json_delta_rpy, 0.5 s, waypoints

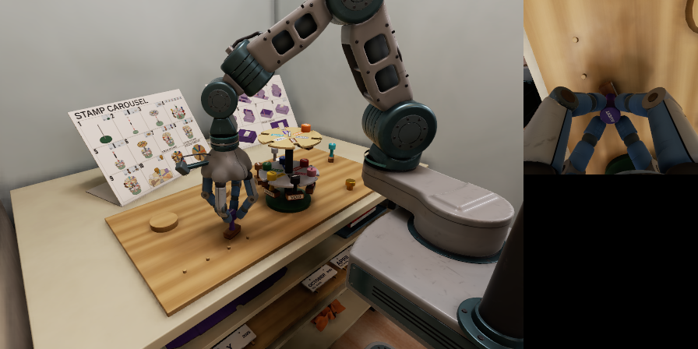R 430 258 80, 0 0 -100, 65 -76 0, 23, tips 0 -21 158, 20 0 158, 0 21 158, -22 0 158. Base. Camera -85 543 452, 73 -53 -43, -60 -80 -2

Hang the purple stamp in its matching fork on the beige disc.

{"arm": {"position": {"x": 48.0, "y": -37.4, "z": 73.0}, "rotation": {"roll": 0.5, "pitch": 0.2, "yaw": -9.5}, "grip": 0.03, "thumb": {"thumb_x": 0.0, "thumb_y": 11.2, "thumb_z": -6.6}, "index": {"index_x": -19.5, "index_y": 0.0, "index_z": -10.5}, "middle": {"middle_x": 0.0, "middle_y": -17.5, "middle_z": -9.5}, "ring": {"ring_x": 18.4, "ring_y": 0.0, "ring_z": -10.4}}}
